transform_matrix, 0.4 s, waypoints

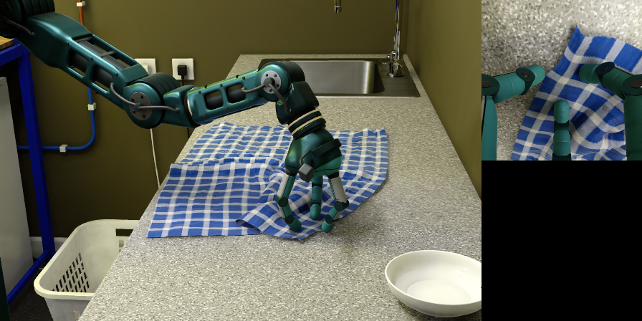R 326 -580 930, 0 1 -100, -16 99 1, 42, tips 0 -29 153, 26 15 153, -25 15 152. Camera -425 -1362 1432, 57 75 -34, 79 -62 -3
matrix: -0.988 -0.156 0.000 0.326 -0.156 0.988 0.008 -0.580 -0.001 0.008 -1.000 0.930; gripper: 0.042; thumb: 0.000 -0.029 0.153; index: 0.026 0.015 0.153; middle: -0.025 0.015 0.152

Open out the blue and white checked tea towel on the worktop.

matrix: -0.988 -0.156 0.001 0.326 -0.156 0.988 0.006 -0.580 -0.002 0.006 -1.000 0.923; gripper: 0.037; thumb: 0.000 -0.025 0.153; index: 0.023 0.014 0.152; middle: -0.023 0.014 0.152
